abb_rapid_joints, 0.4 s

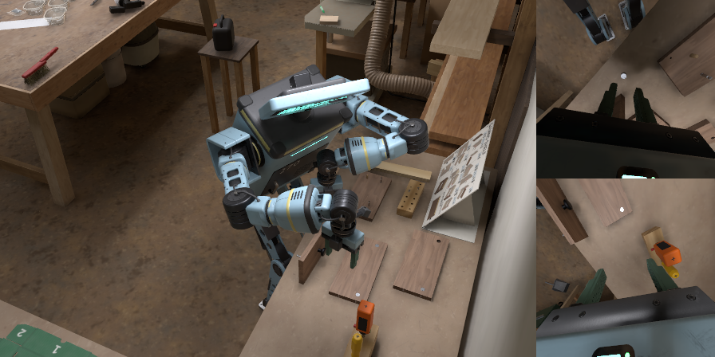R joints 135 33 -87 71 100 -106 116, 591 -238 1098, 0 0 -100, 97 25 0, 72. L joints 125 8 -103 135 87 -77 96, 247 12 885, 1 1 -100, 50 87 1, 30. Torso joints 397. Base. Camera 1280 -935 2312, -61 41 -68, 60 80 -5
T_ROB_R: MoveAbsJ [134.7,32.6,-87.3,71.4,100.0,-105.7,115.8], vmax, fine, tool0;
T_ROB_R: g_MoveTo 71.8;
T_ROB_L: MoveAbsJ [125.1,8.1,-102.7,134.6,87.1,-77.1,96.0], vmax, fine, tool0;
T_ROB_L: g_MoveTo 30.0;
Set_torso [397.0];
Set_base [0.0,0.0,0.0];

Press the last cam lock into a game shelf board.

T_ROB_R: MoveAbsJ [134.7,32.4,-87.3,71.2,99.9,-105.7,115.7], vmax, fine, tool0;
T_ROB_L: MoveAbsJ [125.1,8.3,-102.7,134.6,87.0,-77.1,95.9], vmax, fine, tool0;
Set_base [13.7,6.3,9.0];
